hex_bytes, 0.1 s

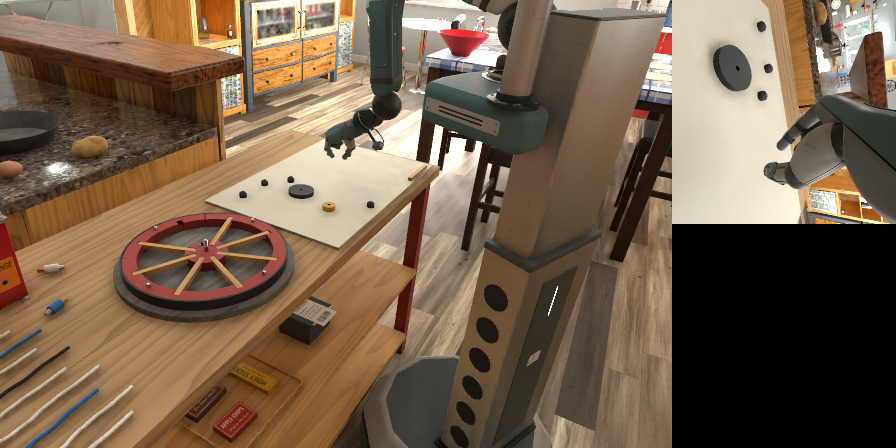R 32 522 1334, 0 86 51, -100 -5 9, 11, tips 15 28 124, 15 65 125, 6 44 74. Base. Camera 617, 2 49 87, 100 -5 0

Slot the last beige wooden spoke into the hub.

73270087185C7C6870E2B800800800800800800800800800800800800
